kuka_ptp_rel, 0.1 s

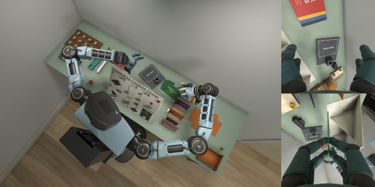R joints 97 53 -89 80 -47 91 38, 494 -189 1010, -22 61 -76, -95 3 30, 0, tips 19 -6 130, 19 7 131, -19 7 131, -19 -6 131. L joints 101 63 -99 124 -106 70 56, 491 195 934, 44 -11 -89, 89 -12 45, 112, tips 19 76 125, 19 -76 125, -19 -75 126, -19 75 125. Torso joints 628. Base. Camera 96 -219 2009, 22 20 -95, 64 -77 -2

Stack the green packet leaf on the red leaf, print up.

R: PTP_REL {A1 -0.75, A2 -2.70, A3 -0.10, A4 -2.36, A5 1.67, A6 -0.39, A7 3.30}
L: PTP_REL {A1 0.55, A2 -3.03, A3 1.11, A4 1.30, A5 -2.57, A6 0.39, A7 3.26}
